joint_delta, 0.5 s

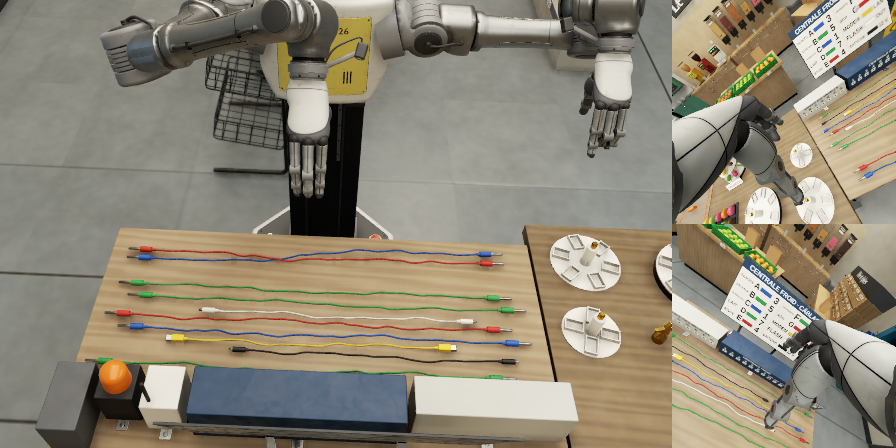R joints 104 40 -55 86 -107 101 -116, 608 10 485, 0 0 -100, 100 0 0, 104, tips 9 -10 133, 25 112 135, 7 113 135, -11 113 131. L joints -6 88 48 123 92 -95 30, 438 529 444, 0 0 -100, -100 0 0, 91, tips 9 10 133, 21 -112 135, 5 -81 129, -13 -92 131. Torso joints 752. Base. Camera 1385 49 1246, -65 0 -76, -3 100 3

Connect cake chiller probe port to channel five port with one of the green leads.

L500500500500500500500483t500500500i496500500m501534452r503550442 B500500500
